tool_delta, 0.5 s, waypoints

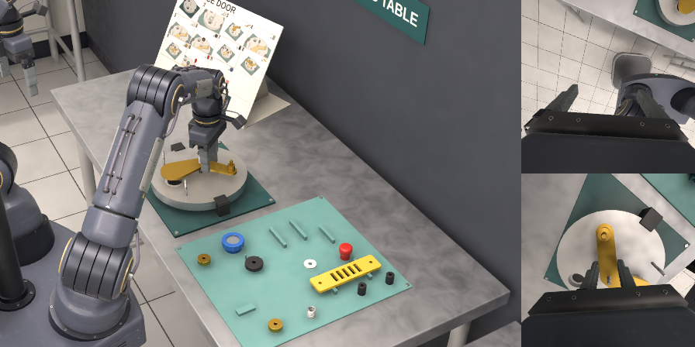R -117 1096 1506, 0 100 0, -38 0 -93, 33. L -538 864 1496, 0 100 0, 70 0 -72, 110. Base. Camera 1172, 0 60 80, 100 -1 0

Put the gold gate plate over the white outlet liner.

R499500513500500500490 L500501500500500500500 B500500500
